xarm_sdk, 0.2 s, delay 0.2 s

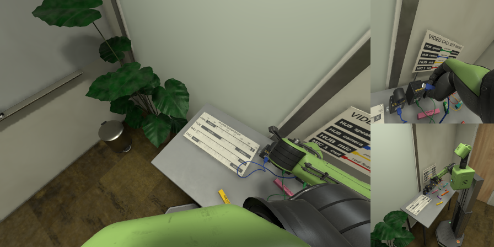R 276 -453 293, 18 -26 -95, -8 -97 25, 12, tips 14 33 124, 23 58 126, 6 61 125, -10 44 56. Base. Head -9 57. Camera 119 -11 845, 53 -8 -84, -15 -99 0
arm.set_servo_cartesian([275.6, -453.1, 293.5, 165.4, -11.3, -1.6])
arm.set_gripper_position(108)
arm.move_thumb(14.5, 32.5, 124.3)
arm.move_index(23.4, 58.4, 125.6)
arm.move_middle(6.5, 61.1, 125.1)
arm.move_ring(-9.8, 43.7, 56.1)
base.move(0.0, 0.0, 0.0)
head.move(-8.6, 57.3)

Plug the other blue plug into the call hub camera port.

arm.set_servo_cartesian([275.8, -452.8, 294.2, 165.4, -11.3, -1.6])
arm.set_gripper_position(4)
arm.move_thumb(16.2, 47.9, 119.4)
arm.move_index(21.8, 48.5, 121.9)
arm.move_middle(6.2, 54.5, 122.4)
arm.move_ring(-9.8, 43.8, 56.1)
base.move(-0.5, 0.0, -10.4)
head.move(-8.5, 57.3)
